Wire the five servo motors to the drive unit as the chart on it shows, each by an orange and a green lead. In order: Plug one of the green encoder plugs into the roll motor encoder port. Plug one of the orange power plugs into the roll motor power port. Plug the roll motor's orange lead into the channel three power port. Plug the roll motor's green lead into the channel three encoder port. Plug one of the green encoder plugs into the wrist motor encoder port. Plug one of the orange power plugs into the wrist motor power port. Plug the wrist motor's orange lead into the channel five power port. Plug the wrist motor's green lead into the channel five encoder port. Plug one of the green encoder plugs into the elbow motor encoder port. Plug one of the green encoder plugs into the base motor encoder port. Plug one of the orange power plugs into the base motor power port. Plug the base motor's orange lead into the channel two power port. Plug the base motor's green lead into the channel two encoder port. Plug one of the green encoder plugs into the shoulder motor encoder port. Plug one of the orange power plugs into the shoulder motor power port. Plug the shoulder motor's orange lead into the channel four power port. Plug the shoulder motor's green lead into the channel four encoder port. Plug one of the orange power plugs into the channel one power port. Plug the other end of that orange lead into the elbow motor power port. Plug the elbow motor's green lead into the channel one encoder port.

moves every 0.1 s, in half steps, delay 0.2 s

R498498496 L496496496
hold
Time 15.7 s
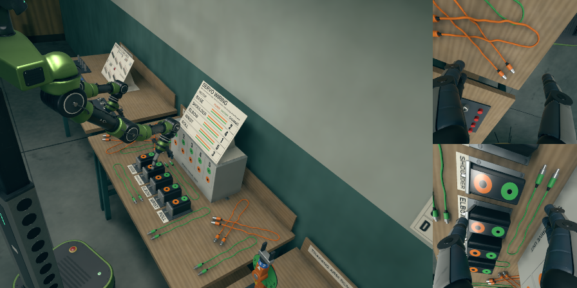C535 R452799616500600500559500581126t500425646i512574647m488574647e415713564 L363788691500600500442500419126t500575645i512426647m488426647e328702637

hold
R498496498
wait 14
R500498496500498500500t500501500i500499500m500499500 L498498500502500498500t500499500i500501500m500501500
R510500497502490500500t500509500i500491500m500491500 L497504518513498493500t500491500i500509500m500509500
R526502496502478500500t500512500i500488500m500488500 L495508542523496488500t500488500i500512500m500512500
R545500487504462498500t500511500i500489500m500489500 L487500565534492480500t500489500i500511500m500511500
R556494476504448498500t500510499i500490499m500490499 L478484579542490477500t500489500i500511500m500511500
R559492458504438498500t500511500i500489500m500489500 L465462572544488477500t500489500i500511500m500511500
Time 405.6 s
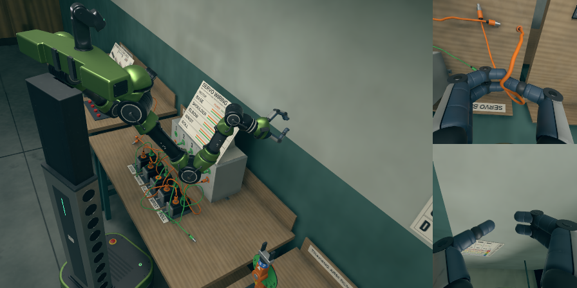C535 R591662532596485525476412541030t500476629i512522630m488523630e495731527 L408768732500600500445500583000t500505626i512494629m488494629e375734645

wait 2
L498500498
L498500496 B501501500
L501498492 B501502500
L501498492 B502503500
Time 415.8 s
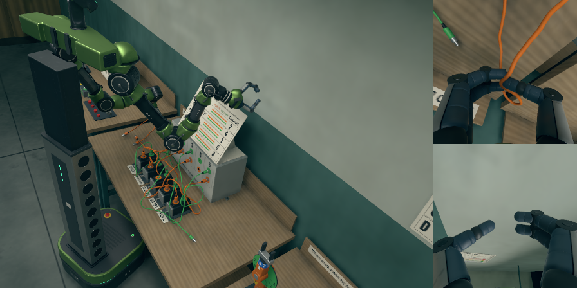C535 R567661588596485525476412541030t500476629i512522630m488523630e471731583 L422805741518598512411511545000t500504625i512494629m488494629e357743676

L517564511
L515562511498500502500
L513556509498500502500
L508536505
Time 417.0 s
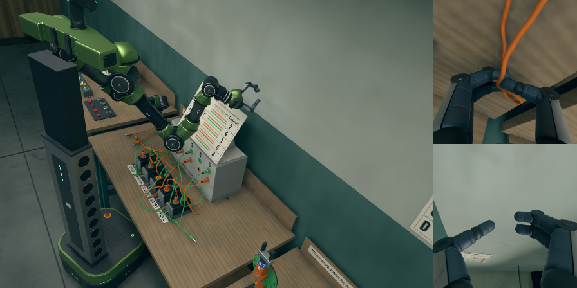C535 R566661587596485525476412541030t500476629i512522630m488523630e471732583 L428824745515599509411509545000t500500624i512498628m488496629e372730687

hold
L494496500
Lt500487491
hold
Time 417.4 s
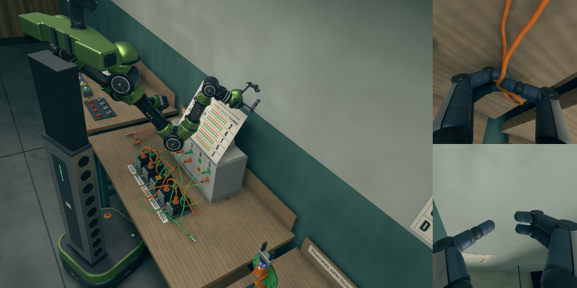C535 R567662588596485525476412541030t500476629i512522630m488523630e471732583 L428824746515599509411509545000t500500624i512499628m488497629e372730687

hold
Lm500515491
Li500511493
hold
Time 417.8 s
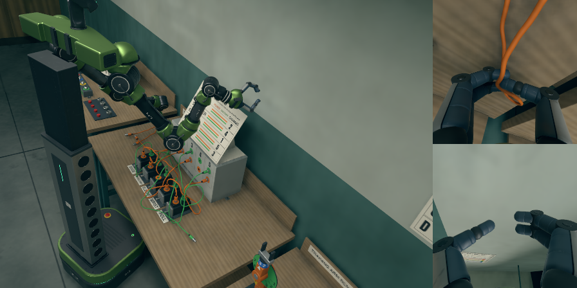C535 R567661588596485525476412541030t500476629i512522630m488523630e471732583 L428824746515599509411509545000t500500624i512499628m488497629e372730687

Lt500491492i500508494m500512492
L498494500t500506500i500494499m500497498
Lt500520504i500479502m500483501
L496492500t500530506i500474503m500476502
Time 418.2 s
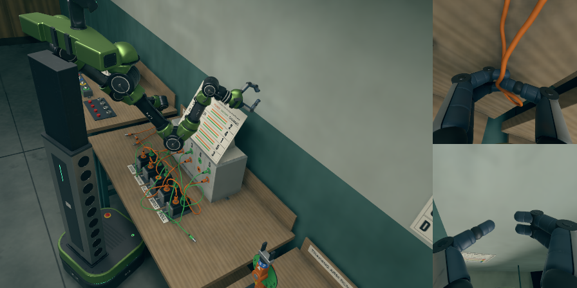C535 R567661588596485525476412541030t500476629i512522630m488523630e471732583 L428824746515599509411509545000t500500624i512499628m488497629e372730687

Lt500526505
Lt500515502i500487501m500486501
hold
hold
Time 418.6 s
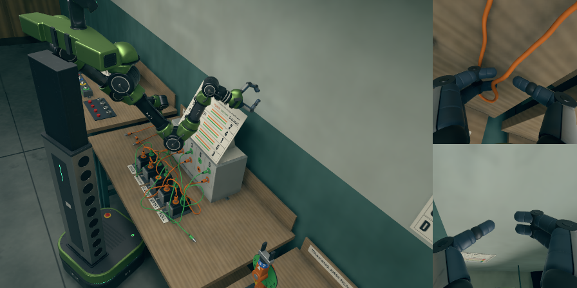C535 R567661588596485525476412541030t500476629i512522630m488523630e471732583 L428823746515599509411509545031t500525629i512477630m488478631e371730687

hold
hold
hold
hold
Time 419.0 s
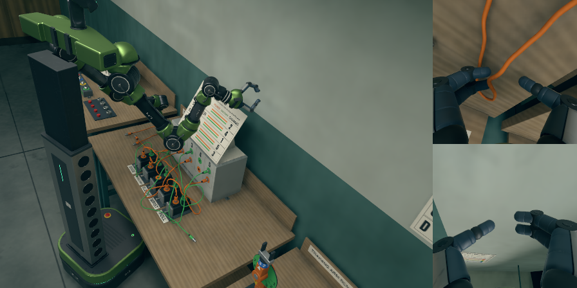C535 R567661588596485525476412541030t500476629i512522630m488523630e471732583 L428823746515599509411509545042t500530629i512471631m488471631e371730687

hold
hold
hold
hold
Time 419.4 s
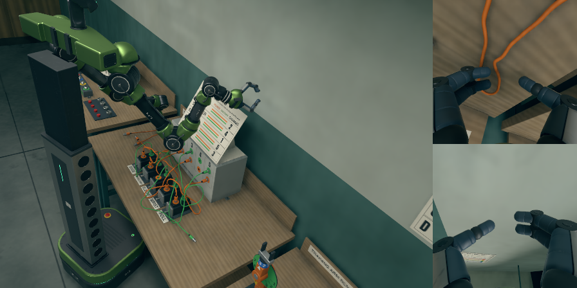C535 R567661588596485525476412541030t500476629i512522630m488523630e471732583 L428823746515599509411509545042t500530629i512471631m488471631e371730687

hold
hold
hold
hold
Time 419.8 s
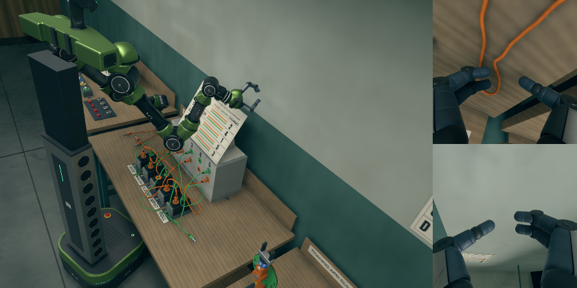C535 R567661588596485525476412541030t500476629i512522630m488523630e471732583 L428823746515599509411509545042t500530629i512471631m488471631e371730687

hold
hold
hold
hold
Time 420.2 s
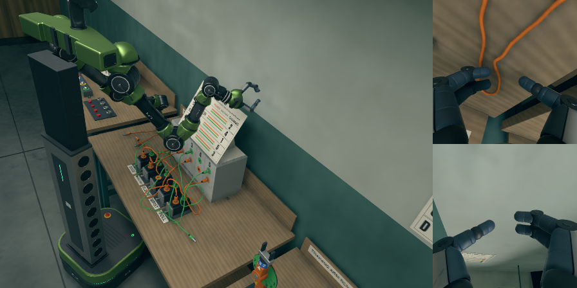C535 R567661588596485525476412541030t500476629i512522630m488523630e471732583 L428823746515599509411509545042t500530629i512471631m488471631e371730687

R482500525494494500500t500501500m500499500 L498476500t500498500i500503500m500503500
R466504552486488499500t500502499i500499500 L498454500t500495500i500505500m500505500
R447510588478480498500t500501500i500500501 L496426498i500505500m500505500
R432512611472476498500t500503499i500498500m500498500 L490410499502498498500t500499500i500501500m500501500
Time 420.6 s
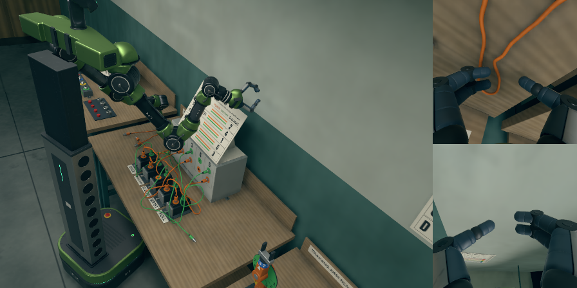C535 R566662588596485526476412541030t500476629i512522630m488523630e471732583 L428822746514599509411509545042t500530629i512471631m488472631e371731687

R422516631470472498500t500500501i500500501m500499501 L466410498504494494500t500494497i500504498m500505498
R418516636466468498500 L438422497509488491500t500499500i500501500m500501500
R416518640466468498500i500501500 L402432495515480485500t500494498i500504499m500505499
R414516640464466497500 L376436493519474481500t500491496i500507498m500507498
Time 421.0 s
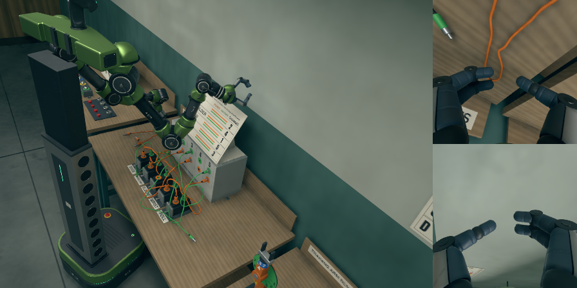C535 R556664606591489540469419550026t500478629i512521631m488522630e466735591 L427809746516598511411510544033t500526629i512475630m488476631e364737682

R412516640464466497500 L358438490522470480500t500501501i500500501m500499500
R412516640464466497500 L348438489522470478500m500497501
R410516638464466497500 L347438487524468478500
R408516638464466497500 L347436485524468478500
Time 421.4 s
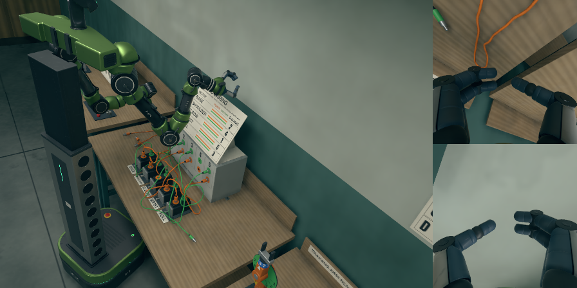C535 R542668631582499558457431559027t500477630i512522631m488522631e461738601 L409797745523595523407515533020t500518626i512481629m488481629e345748671

R404516633462466497500 L349436483524468478500
R400520629462466497500 L351436481524470480500
R393524623462466497500 L357436482523470482500
R387532616464466497500 L367440480521472484500
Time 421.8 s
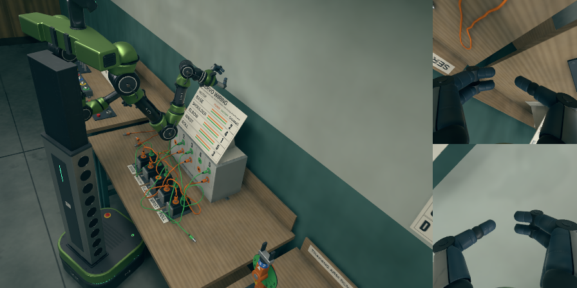C535 R526671656569512572444446563027t500477630i512522631m488522631e456737614 L383786743530587540405525518030t500524629i512477631m488477631e325753656

R380540608464464497500 L389448482519476485500
R377550597464462497500 L415460486515480489500
R375560585464460497500 L448476492
R376570577464460495500
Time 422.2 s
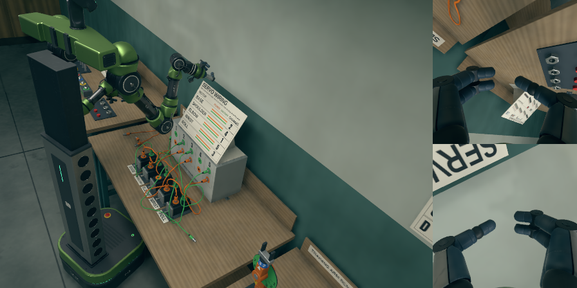C535 R506677677554528580430461560027t500477630i512522631m488522631e447737625 L360776740531577555406533506030t500524629i512477631m488477631e313752639

R377582567462458495500 L492496497
R379594559462458495500
R384604550464458493500
R391612542466458494500
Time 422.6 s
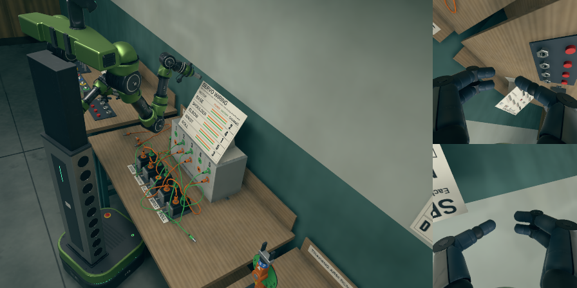C535 R485689691535545582417475549027t500477630i512522631m488522631e435740628 L354773739530574560407536503030t500524629i512477631m488477631e312751634

R397620537466458494500
R401626531468458496500
R406632525468458496500
R408636521470458496500
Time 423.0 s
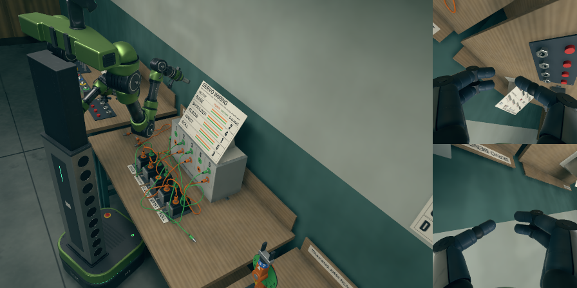C535 R465709700518561577406488531027t500477630i512522631m488522631e423746620 L353773739530574560407535503030t500524629i512477631m488477631e311751634

R409636515470460496500
R409638511472462496500
R407636509472462496500
R407638509472462494500
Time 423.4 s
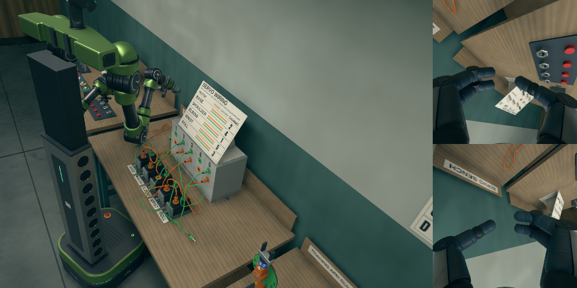C535 R448733704502574567401494509027t500477630i512522631m488522631e416751608 L354773739530574560407535503030t500524629i512477631m488477631e311751634

R407636507470462494500
R407638507470462494500
R407636507473460492500
R407638505473460492500
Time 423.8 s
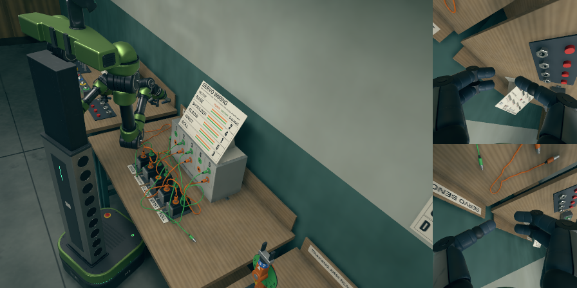C535 R432757705491585552401498487027t500477630i512522631m488522631e412752600 L353773739530574560407535503030t500524629i512477631m488477631e312751634

R406636503473462492500
R406636503473464492500
R408638499475464490500
R414638496477464492500 L500498498500500498500
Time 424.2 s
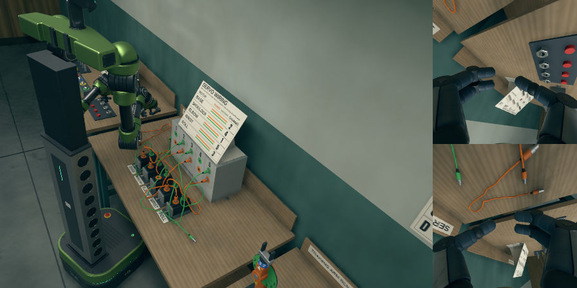C535 R416781707486593533406498465027t500477630i512522631m488522631e411752599 L354773739530574560407535503030t500524629i512477631m488477631e312751634

R432632495482472495500
R454622495488482497500
R476606494494490498500
R490586495
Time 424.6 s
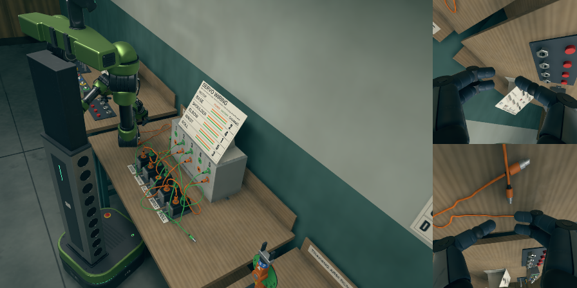C535 R401805706486598516415496447027t500477630i512522631m488522631e408752603 L354773739530574560407536503030t500524629i512477631m488477631e312751634

R496554496
R500526498
hold
R500500498
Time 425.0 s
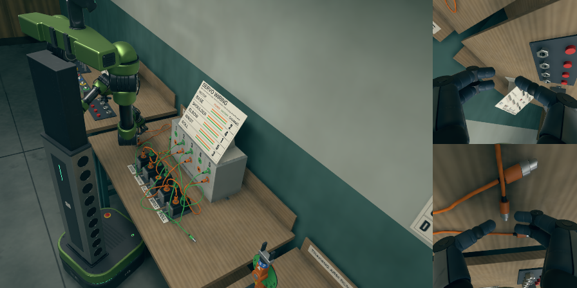C535 R398822706486598512418496443028t500477630i512522631m488522631e407751605 L354773739530574560407536503030t500524629i512477631m488477631e312751634

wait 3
L500500498
R502500496 L502500496
R504500496
hold
